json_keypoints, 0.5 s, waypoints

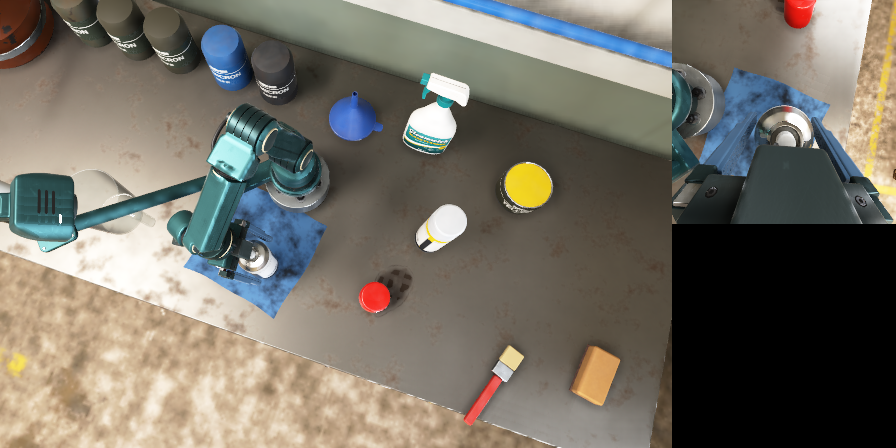R 148 -147 1008, 24 29 -93, 77 -64 0, 80. Camera 322 -69 1913, -19 10 -98, 44 90 1
{"arm": {"points": [119.4, -181.3, 1118.8, 109.9, -114.8, 1007.5, 186.5, -178.5, 1007.5]}}

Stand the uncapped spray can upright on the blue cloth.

{"arm": {"points": [120.1, -182.2, 1169.5, 110.2, -115.3, 1058.5, 187.2, -178.5, 1058.3]}}
